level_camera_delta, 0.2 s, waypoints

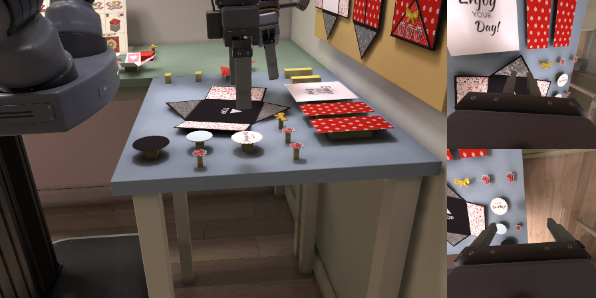R 18 172 578, 0 100 0, 5 0 -100, 110. L 103 226 862, 11 92 -38, -9 -37 -92, 22. Camera 313, -2 43 90, 100 4 0

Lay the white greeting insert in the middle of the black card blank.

R500500500500500500500 L533502543484494498500
